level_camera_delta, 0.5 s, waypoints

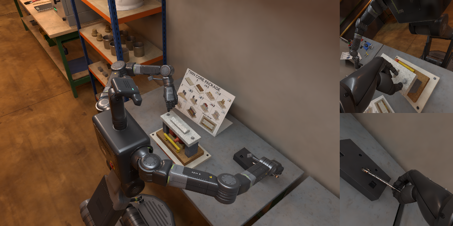R 545 1259 832, 11 99 -2, 72 -7 69, 0, tips 16 46 121, 22 54 124, 6 52 123, -10 43 56, -22 42 51. L -14 1086 1184, 0 100 0, -17 0 99, 13, tips 15 -27 125, 15 -67 126, 6 -44 74, -10 -40 66, -21 -39 59. Base. Camera 2185, 0 69 72, 100 0 0

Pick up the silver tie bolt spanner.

R500488500500501501504t500489503i501504501m501499502r500497510l501497509 L500500500500499500500t500501500i500499500m500500500r500500501l500500501 B500500500
